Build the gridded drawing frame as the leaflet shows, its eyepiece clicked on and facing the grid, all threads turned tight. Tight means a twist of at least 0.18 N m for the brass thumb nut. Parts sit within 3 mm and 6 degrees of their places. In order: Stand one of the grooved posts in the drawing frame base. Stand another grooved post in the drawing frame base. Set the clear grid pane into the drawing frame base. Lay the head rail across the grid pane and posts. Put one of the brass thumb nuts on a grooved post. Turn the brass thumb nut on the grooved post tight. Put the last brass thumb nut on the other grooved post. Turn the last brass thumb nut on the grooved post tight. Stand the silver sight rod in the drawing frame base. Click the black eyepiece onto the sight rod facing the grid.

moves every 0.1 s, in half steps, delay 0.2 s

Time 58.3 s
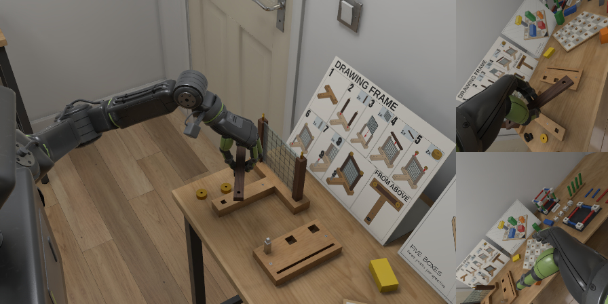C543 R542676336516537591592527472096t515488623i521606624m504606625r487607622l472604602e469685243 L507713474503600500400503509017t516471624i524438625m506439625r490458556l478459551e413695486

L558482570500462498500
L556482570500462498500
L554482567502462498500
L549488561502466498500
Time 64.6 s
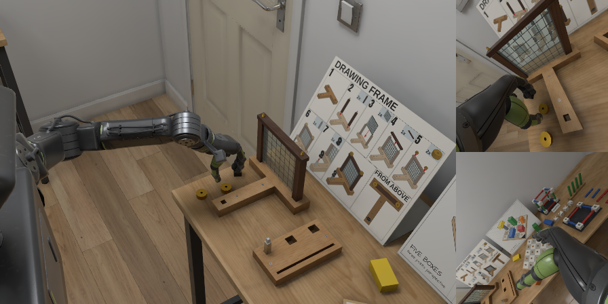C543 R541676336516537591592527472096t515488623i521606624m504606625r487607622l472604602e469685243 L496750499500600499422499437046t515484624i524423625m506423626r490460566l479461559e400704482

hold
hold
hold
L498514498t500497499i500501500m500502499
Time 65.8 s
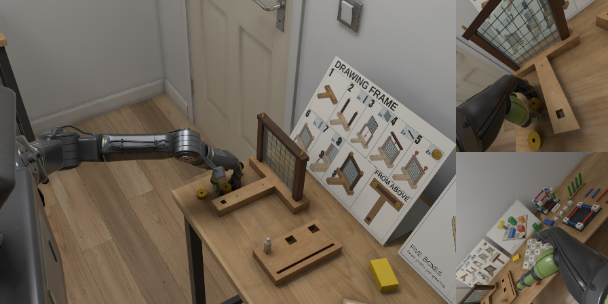C543 R542676336516537591592527472096t515488623i521606624m504606625r487607622l472604602e469685243 L496760498500600499422499437030t515476624i524431625m506431625r490460566l479461560e400708480

Lt500497500i500504500
Lt500501500i500505500m500499500
Lt499500500i499500500m500501500
Lt500494499i499501499m500503499r500500499l500500499
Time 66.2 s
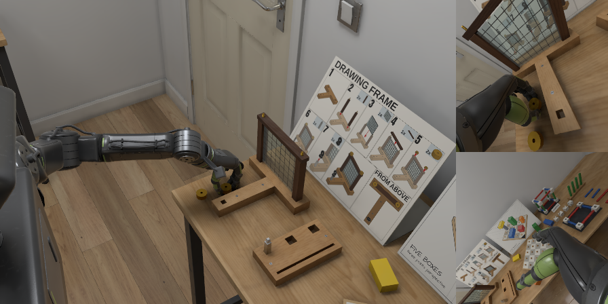C543 R542676336516537591592527472096t515488623i521606624m504606625r487607622l472604602e469685243 L496760498500600499423499437025t515475624i524435625m506435626r490460566l478461560e400708480

Lt501489498i499503499m500506498r500500497l501500497
Lt501491498i500503499m500504498
Lt501491498i500504499m500505498r500500497l501500497
L498486500r500500497
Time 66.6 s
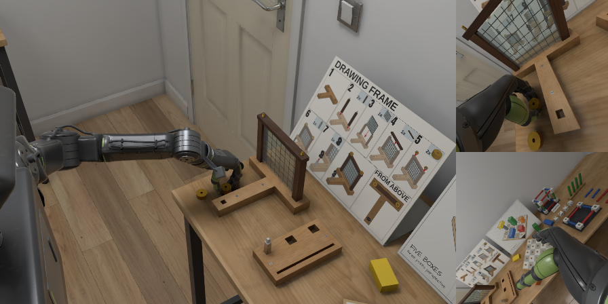C543 R542676336516537591592527472096t515488623i521606624m504606625r487607622l472604602e469685243 L496760498500600499423499437023t515474624i523435625m506435625r490460564l479461557e400708480

L498472498t500491498r500500497l500500498
L498462498r500500497l500500498
L498462500r500500497l500499498
L498474500t500490498i499504499l500499498
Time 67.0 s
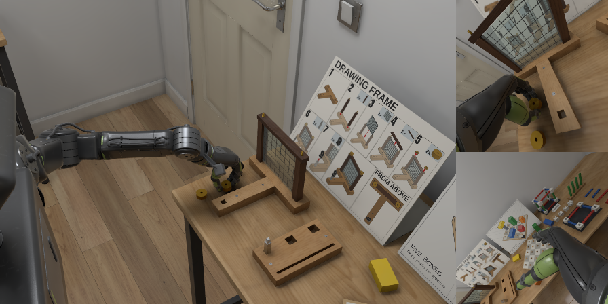C543 R542676336516537591592527472096t515488623i521606624m504606625r487607622l472604602e469685243 L496756498500600499422499437023t516473624i524435625m506435625r490460561l479460555e400707481

Lt500489497i499505499m499506498r500499498l500499498
Lt501488497l500499498
L500498500
L500494500i499506498r499499499l500499499
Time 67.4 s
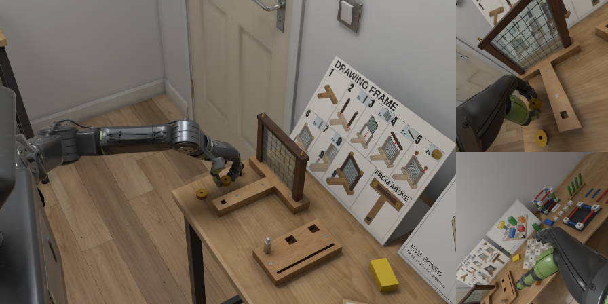C543 R542676336516537591592527472096t515488623i521606624m504606625r487607622l472604602e469685243 L495752498500600499423499437023t515473624i524435625m506435625r490460558l478459552e400705482

L498474500500494500500
L498448500500486500500
L498422500500478500500t500488497r500498499
L500402502500472500500e530476513
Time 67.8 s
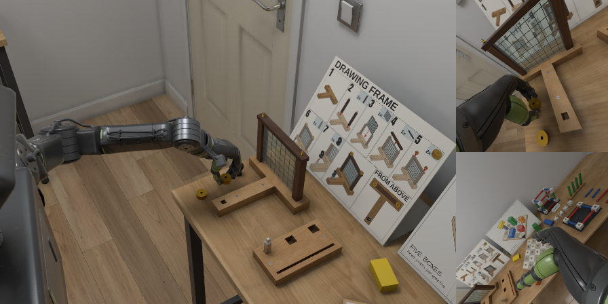C543 R542676336516537591592527472096t515488623i521606624m504606625r487607622l472604602e469685243 L496749498500600499425499434022t516473624i523435625m506435625r490459557l478458551e400705482

L507394509500468500500
L516396517500466500500
L530406527500464502500
L544416539500464502500
